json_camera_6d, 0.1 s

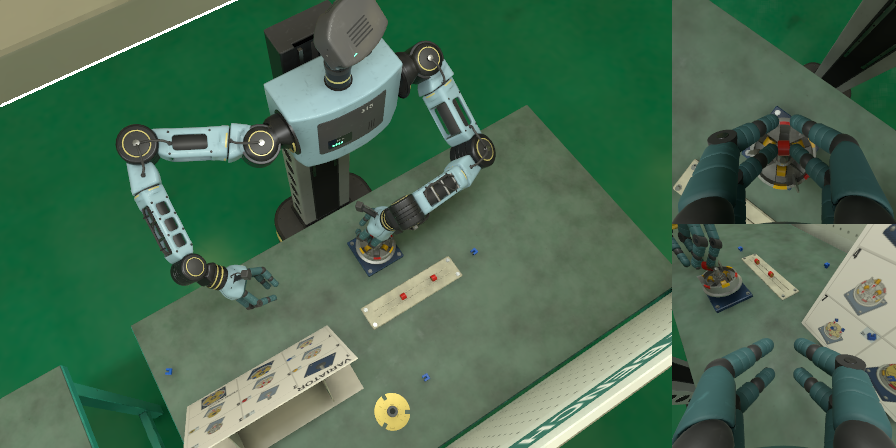R -172 173 1370, 77 30 56, -7 92 -39, 20, tips 19 -18 132, 19 18 131, -19 18 131, -19 -18 131. L 83 17 1453, -38 20 90, 39 -85 35, 10, tips 18 14 131, 19 -13 131, -19 -14 131, -19 14 131. Base. Camera 1463, -2 -39 -92
{"right": {"position": [-0.172, 0.173, 1.370], "rotation": [0.631, -0.263, -0.730, -0.072, 0.917, -0.392], "gripper": 0.020, "thumb": [0.019, -0.018, 0.132], "index": [0.019, 0.018, 0.131], "middle": [-0.019, 0.018, 0.131], "ring": [-0.019, -0.018, 0.131]}, "left": {"position": [0.083, 0.017, 1.453], "rotation": [-0.839, -0.489, -0.238, 0.394, -0.848, 0.355], "gripper": 0.010, "thumb": [0.018, 0.014, 0.131], "index": [0.019, -0.013, 0.131], "middle": [-0.019, -0.014, 0.131], "ring": [-0.019, 0.014, 0.131]}, "base": [0.000, 0.000, 0.000]}

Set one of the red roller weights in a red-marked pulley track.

{"right": {"position": [-0.172, 0.173, 1.370], "rotation": [0.631, -0.263, -0.730, -0.071, 0.917, -0.392], "gripper": 0.020, "thumb": [0.019, -0.018, 0.132], "index": [0.019, 0.018, 0.131], "middle": [-0.019, 0.018, 0.131], "ring": [-0.019, -0.018, 0.131]}, "left": {"position": [0.080, 0.020, 1.472], "rotation": [-0.812, -0.547, -0.207, 0.465, -0.818, 0.339], "gripper": 0.011, "thumb": [0.018, 0.014, 0.131], "index": [0.019, -0.014, 0.132], "middle": [-0.019, -0.011, 0.130], "ring": [-0.019, 0.011, 0.130]}, "base": [0.000, 0.000, 0.000]}
